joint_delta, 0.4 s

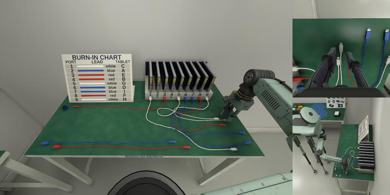R joints 87 98 -91 79 98 -90 82, 628 -445 847, 0 0 -100, -100 1 0, 29. Torso joints 619. Base. Head 0 43. Camera 239 0 1353, 73 0 -69, 0 -100 0

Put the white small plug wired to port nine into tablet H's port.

R500492495499488507498490 B500500500
